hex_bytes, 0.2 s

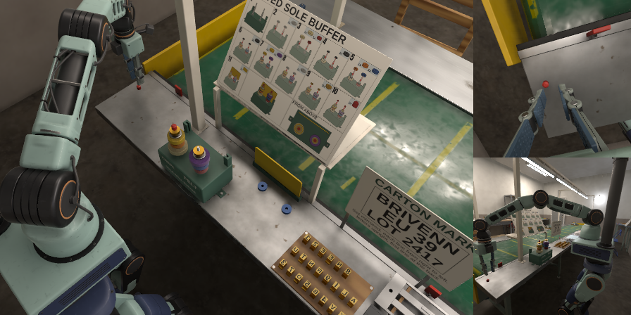R -348 986 1022, -1 100 -1, 71 0 -71, 28. Base. Camera 1060, 0 82 57, 100 0 0

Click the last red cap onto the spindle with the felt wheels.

82877491C800800800CC0800800800
